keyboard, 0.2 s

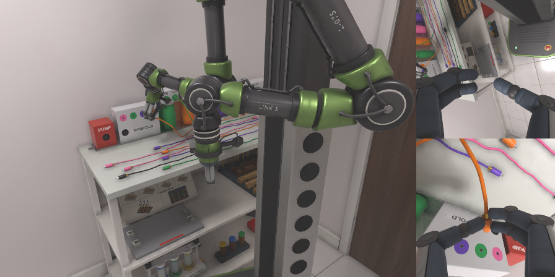R -276 451 1283, -23 97 7, -37 -1 -93, 4, tips 0 -9 126, 12 11 131, -12 13 132. L -14 383 697, -2 77 64, 7 64 -77, 21, tips 0 20 130, 12 -18 131, -12 -18 131. Base. Camera 591, -1 40 92, 100 4 0

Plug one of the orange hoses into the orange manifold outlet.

R> d10 r1 w21 e8 l1 x4 L> x1
